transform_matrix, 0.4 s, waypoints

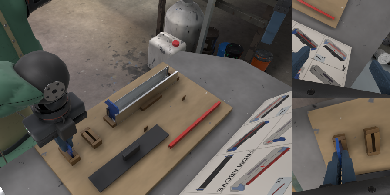R 569 -138 72, 0 0 -100, 22 98 0, 4. L 858 266 282, 0 0 -100, 0 100 0, 110. Camera 868 -311 581, -33 58 -75, 85 53 5
right matrix: -0.976 0.216 0.001 0.569 0.216 0.976 -0.003 -0.138 -0.002 -0.002 -1.000 0.072; gripper: 0.004
left matrix: -1.000 -0.001 -0.002 0.858 -0.001 1.000 0.001 0.266 0.002 0.001 -1.000 0.282; gripper: 0.110

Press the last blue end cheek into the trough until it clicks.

right matrix: -0.976 0.216 0.001 0.570 0.216 0.976 -0.003 -0.138 -0.001 -0.003 -1.000 0.083; gripper: 0.000
left matrix: -1.000 -0.001 -0.001 0.858 -0.001 1.000 0.001 0.266 0.001 0.001 -1.000 0.282
